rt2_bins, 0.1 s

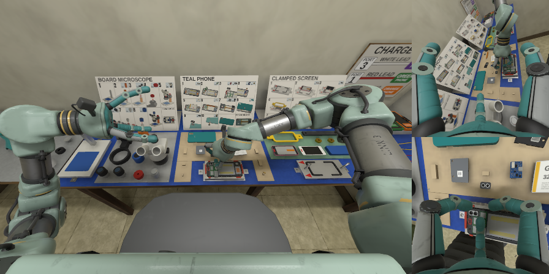R 455 -44 63, 32 25 -91, -40 -84 -37, 32, tips 0 -24 132, 21 12 133, -21 12 132. L 404 168 331, 36 -90 -26, -93 -38 3, 142, tips 0 82 147, 71 -41 147, -71 -41 147. Base. Head 0 49. Camera 103 1 599, 66 0 -75, 0 -100 0

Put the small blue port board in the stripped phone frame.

0 136 120 124 117 138 128 198 128 128 128 128 128 128 128 128 128 128 128 128 128 128 128 0 128 128 128 128 128 128 128 128 128 128 128 128 128 128
